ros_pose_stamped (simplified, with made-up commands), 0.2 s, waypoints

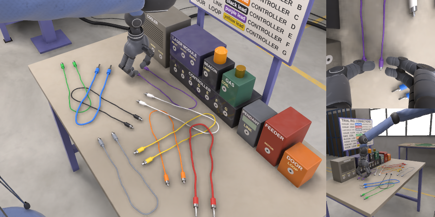R 837 -123 30, 7 8 -99, -99 10 -6, 24, tips 0 -25 158, 15 22 160, -15 22 160. Base. Camera 93 -925 874, 53 47 -70, 66 -75 0
pose: {position: {x: 0.8365, y: -0.1231, z: 0.0298}, orientation: {x: -0.672, y: 0.739, z: 0.007, w: 0.050}}
gripper: {position: 0.0241}
thumb: {thumb_x: 0.0000, thumb_y: -0.0246, thumb_z: 0.1581}
index: {index_x: 0.0152, index_y: 0.0219, index_z: 0.1597}
middle: {middle_x: -0.0152, middle_y: 0.0219, middle_z: 0.1597}
base: {forward: 0.0000, left: 0.0000, turn_left: 0.000}

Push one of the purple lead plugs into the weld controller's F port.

pose: {position: {x: 0.8362, y: -0.1226, z: 0.0251}, orientation: {x: -0.675, y: 0.736, z: 0.008, w: 0.050}}
gripper: {position: 0.0248}
thumb: {thumb_x: 0.0000, thumb_y: -0.0251, thumb_z: 0.1581}
index: {index_x: 0.0152, index_y: 0.0231, index_z: 0.1601}
middle: {middle_x: -0.0152, middle_y: 0.0231, middle_z: 0.1601}
base: {forward: 0.0000, left: -0.0001, turn_left: 0.000}
